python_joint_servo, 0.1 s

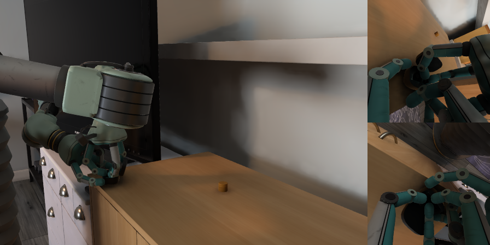R joints 75 32 -86 117 -140 113 135, 420 -115 905, 0 0 -100, -3 100 0, 11, tips 0 -13 133, 12 7 133, -12 8 133. L joints 71 21 -117 125 -2 -68 -66, 427 -105 920, 58 -74 -34, 21 -27 94, 64, tips 0 -28 102, 41 -22 147, -40 -22 147. Torso joints 393. Camera 142 -947 1215, 50 84 -20, 86 -52 -1
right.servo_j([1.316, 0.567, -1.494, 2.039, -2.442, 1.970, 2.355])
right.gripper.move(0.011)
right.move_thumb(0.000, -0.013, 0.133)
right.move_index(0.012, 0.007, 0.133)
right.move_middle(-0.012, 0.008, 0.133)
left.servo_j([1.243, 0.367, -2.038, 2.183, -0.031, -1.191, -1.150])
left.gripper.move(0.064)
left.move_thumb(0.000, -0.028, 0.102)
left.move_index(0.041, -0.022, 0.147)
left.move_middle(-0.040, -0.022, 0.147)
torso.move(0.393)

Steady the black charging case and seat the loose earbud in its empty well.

right.servo_j([1.339, 0.567, -1.483, 2.046, -2.423, 1.989, 2.352])
right.gripper.move(0.012)
right.move_middle(-0.013, 0.007, 0.133)
left.servo_j([1.242, 0.367, -2.037, 2.184, -0.029, -1.194, -1.150])
left.gripper.move(0.050)
left.move_index(0.037, -0.022, 0.147)
left.move_middle(-0.037, -0.022, 0.147)
